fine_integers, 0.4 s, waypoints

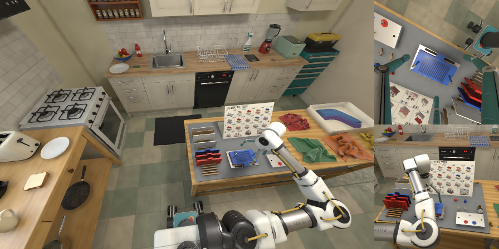R 398 -500 173, 0 0 -100, 5 100 0, 160, tips 0 -87 200, 74 43 200, -75 43 200. Base. Camera 91 -19 992, 60 -6 -79, -11 -99 -1
39798,-49975,17326,838,31393,66,16024,0,-8668,19962,7450,4326,19967,-7512,4335,19982,0,0,0

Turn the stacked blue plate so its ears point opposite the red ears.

40286,-49730,15890,-13118,28526,51,16020,0,-8630,19967,7464,4331,19984,-7515,4326,19987,-8,-3,0
